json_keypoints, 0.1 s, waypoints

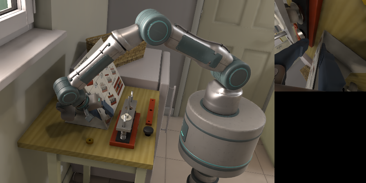R 536 122 57, -43 -56 -71, 86 -3 -50, 35. Base. Camera 348 1070 710, 5 -88 -47, -99 -11 11
{"arm": {"points": [587.4, 188.8, 142.0, 512.1, 122.7, 70.4, 559.7, 121.3, 42.9]}, "base": [0.0, 0.0, 0.000]}

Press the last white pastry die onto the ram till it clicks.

{"arm": {"points": [588.5, 189.5, 141.7, 510.2, 123.3, 72.4, 562.4, 121.9, 41.5]}, "base": [0.1, 0.0, 0.000]}
